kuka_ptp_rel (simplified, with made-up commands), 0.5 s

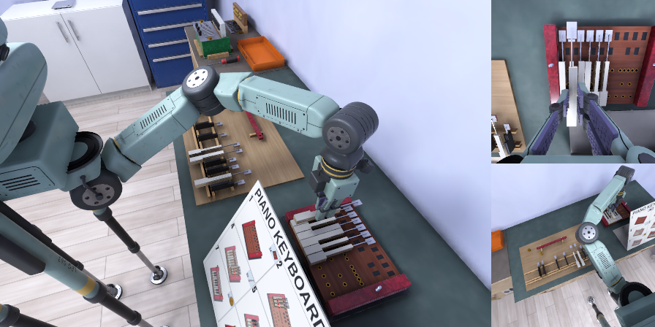R joints -18 113 87 78 68 98 -61, 746 -227 115, 0 0 -100, -1 -100 0, 13. Torso joints 590. Base. Camera 497 -503 641, 16 66 -73, 96 -28 -4

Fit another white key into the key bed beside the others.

PTP_REL {A1 14.07, A2 -1.70, A3 4.10, A4 -11.81, A5 1.92, A6 0.11, A7 -1.35}
GRIP(0.2)
